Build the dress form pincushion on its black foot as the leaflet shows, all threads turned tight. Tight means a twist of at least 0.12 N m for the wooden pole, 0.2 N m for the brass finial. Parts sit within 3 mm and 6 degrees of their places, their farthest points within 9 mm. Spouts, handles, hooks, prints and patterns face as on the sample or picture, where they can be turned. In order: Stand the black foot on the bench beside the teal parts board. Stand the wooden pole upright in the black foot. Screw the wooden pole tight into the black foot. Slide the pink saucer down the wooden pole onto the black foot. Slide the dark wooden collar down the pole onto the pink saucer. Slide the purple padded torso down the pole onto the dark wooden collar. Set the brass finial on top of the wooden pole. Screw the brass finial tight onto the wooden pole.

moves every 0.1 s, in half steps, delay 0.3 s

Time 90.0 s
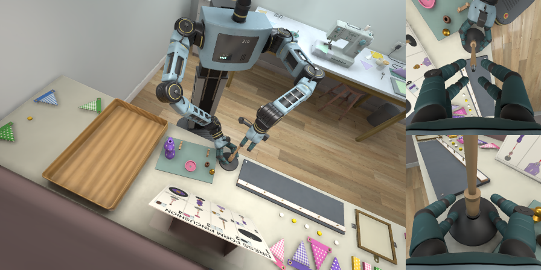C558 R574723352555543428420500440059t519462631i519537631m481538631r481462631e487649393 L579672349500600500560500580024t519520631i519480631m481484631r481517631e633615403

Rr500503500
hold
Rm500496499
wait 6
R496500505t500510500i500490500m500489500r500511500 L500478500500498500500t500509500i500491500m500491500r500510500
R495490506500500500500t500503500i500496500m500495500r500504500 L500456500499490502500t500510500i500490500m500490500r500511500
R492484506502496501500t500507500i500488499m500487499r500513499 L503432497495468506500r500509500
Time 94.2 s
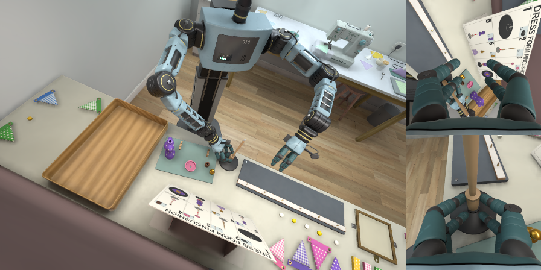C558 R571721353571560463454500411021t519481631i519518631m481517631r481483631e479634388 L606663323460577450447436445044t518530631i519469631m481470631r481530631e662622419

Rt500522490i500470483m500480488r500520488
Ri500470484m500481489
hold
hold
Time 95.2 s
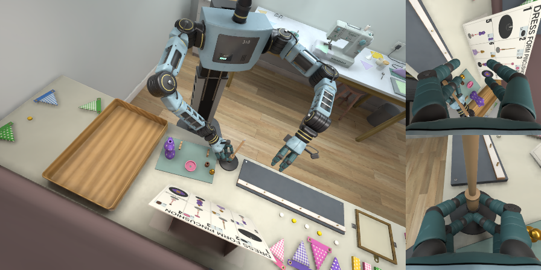C558 R571721353570560462452500412016t519483630i519515630m481505626r481494626e479634388 L606663323460577450447436445044t518530631i519469631m481470631r481530631e662622419

R502500507500540500500
R504500508500542500500
R504500508500542500500
R505500507500542500500
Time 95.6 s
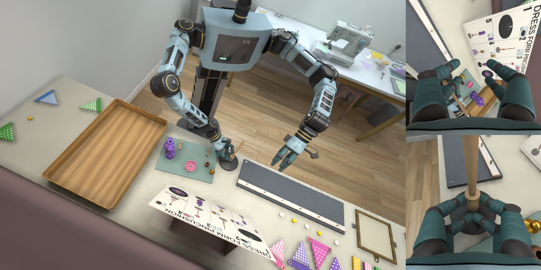C558 R572721354564560451439500421016t519483630i519515630m481505626r481494626e483633387 L606663323460577450447436445044t518530631i519469631m481470631r481530631e661622419

R505500507502542501500
R505500507500542500500
R505500507500544500500
R506500505500544500500
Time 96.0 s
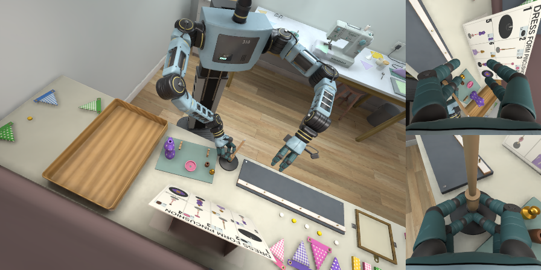C558 R572721354551560438423500437016t519483630i519515630m481505626r481494626e488634386 L606663323460577450447436445044t518530631i519469631m481470631r481530631e661622419

R506500505500542500500
R506500505500540500500
R505500504500528500500
hold
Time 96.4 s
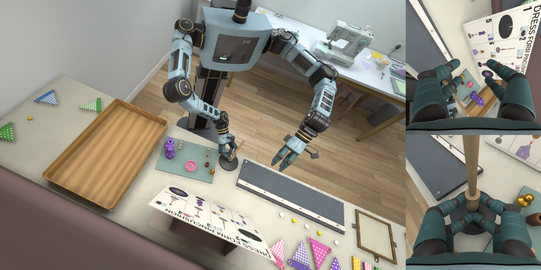C558 R573721355534560428410500457016t519483630i519515630m481505626r481494626e495638387 L606663323460577450447436445044t518530631i519469631m481470631r481530631e661622419

Rt500520491i500469482
R499500502501502498500
hold
hold
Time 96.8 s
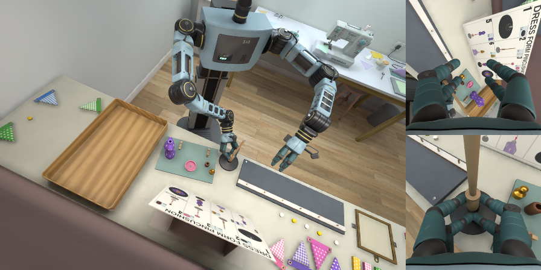C558 R573721355523560423404500471016t519484629i519515630m481505626r481494626e500641388 L606663323460577450447436445044t518530631i519469631m481470631r481530631e661622419

R499498502t500511496i500483493m500490495r500510495
Rt500501500i500501500m500500499r500500499
R497496500500496500500t500498500i500502500m500502500r500498500
R497496500500492500500t500496500i500504500m500504500r500496500
R496496499500488500500t500492500i500507500m500512502r500489502
R494498501500484500500t500491501i500507500m500515503r500487503
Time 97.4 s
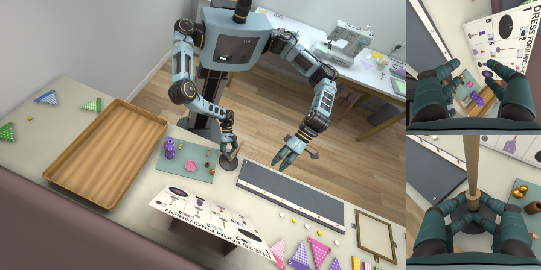C558 R573721355523560424404500472019t519482630i519517630m481506626r481493627e500642388 L606663323460577450447436445044t518530631i519469631m481470631r481530631e661622419

R493498499500472500500t500496501m500514503r500487503
R491500498500458500500i500503501m500510503r500491503
R490498497498448499500r500494502
R488498495498444499500
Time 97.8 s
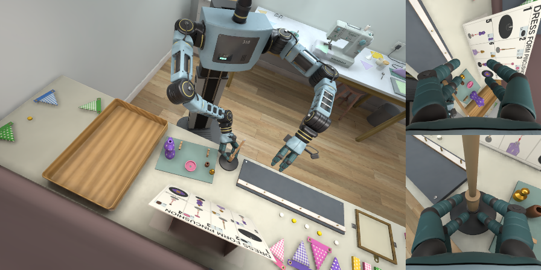C558 R573720355528560425406500465034t519474630i519524630m481517629r481482629e499640387 L606663323460577450447436445044t518530631i519469631m481470631r481530631e661622419

R488498495500442500500m500502500
R489500494500442500500
R489500494500442500500m500501500r500499500
R489500494500444500500
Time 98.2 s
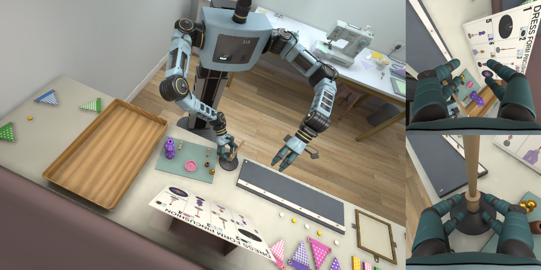C558 R572720354547560435419500441036t519474631i519526631m481525631r481475631e492636386 L606663323460577450447436445044t518530631i519469631m481470631r481530631e662622419

R491498495502450501500
R493498496502460501500
R496498499500474500500
R496500499
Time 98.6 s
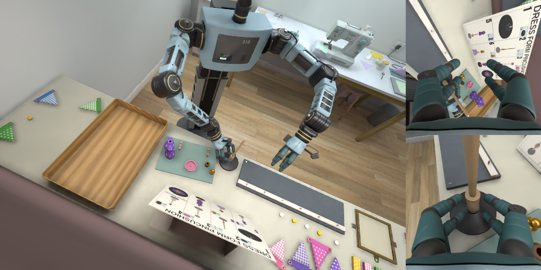C558 R572720354565560453441500419036t519474631i519526631m481526631r481474631e484632387 L606663323460577450447436445044t518530631i519469631m481470631r481530631e662622419

L500498503
hold
hold
hold
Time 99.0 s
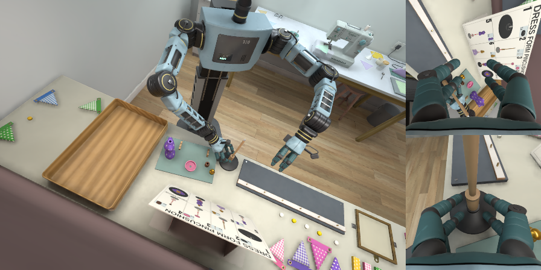C558 R571720353571560463454500411035t519474631i519526631m481526631r481474631e480633388 L606663323460577450447436445044t518530631i519469631m481470631r481530631e662622419

Rt500511500i500488500m500489500r500511500
R500500503t500505499i500491498m500492499r500509498
Rt500503500i500496500m500497500r500504500
R499502502i500495500m500496500r500505500
Rt500499501r500503501
